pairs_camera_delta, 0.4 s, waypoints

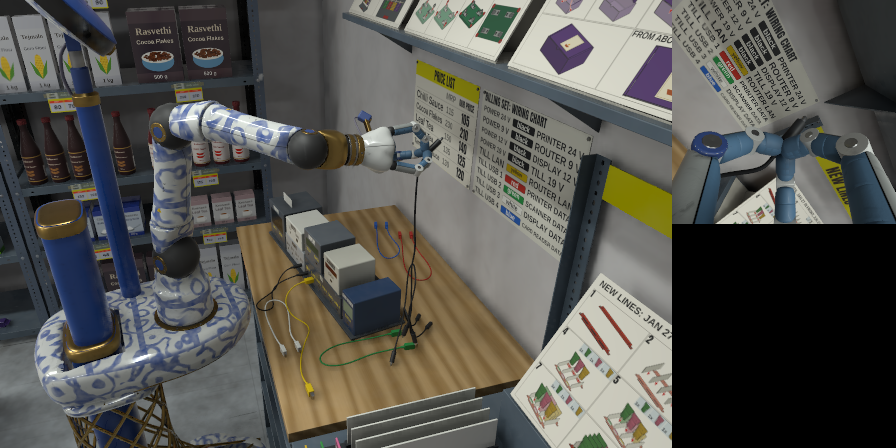R 185 -146 1068, 94 -3 33, 32 -8 -94, 0, tips 0 -9 134, 5 3 131, -8 6 134. Base. Camera 1790, -2 -89 -46

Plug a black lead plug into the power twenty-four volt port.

position x=-4 y=+0 z=-1 rotation rx=+1.4 ry=+14.4 rz=+3.2 grip=-1 thumb thumb_x=+0 thumb_y=+11 thumb_z=-8 index index_x=-11 index_y=-7 index_z=-9 middle middle_x=+14 middle_y=-9 middle_z=-12 | base forward=+0 left=+0 turn_left=+0.0
